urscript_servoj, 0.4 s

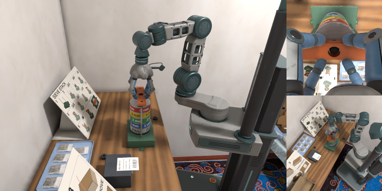R joints 19 -53 -13 119 0 74 -26, 435 93 1067, 0 0 -100, 50 87 0, 54, tips 0 -36 156, 35 0 156, 0 38 157, -37 0 156. Torso joints 591. Base. Camera 264 956 1529, 16 -87 -47, -98 -19 2
servoj([0.3275, -0.9237, -0.2267, 2.0684, 0.0073, 1.2975, -0.4615])
rq_move(169)
set_thumb([0.000, -0.036, 0.156])
set_index([0.035, 0.000, 0.156])
set_middle([0.000, 0.038, 0.157])
set_ring([-0.037, 0.000, 0.156])
set_torso([0.591])
set_base([0.000, 0.000, 0.0000])

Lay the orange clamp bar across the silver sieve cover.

servoj([0.3296, -0.9276, -0.2229, 2.0972, 0.0063, 1.2648, -0.4585])
rq_move(193)
set_thumb([0.000, -0.015, 0.147])
set_index([0.002, 0.003, 0.139])
set_middle([-0.002, 0.000, 0.137])
set_ring([-0.001, 0.003, 0.138])
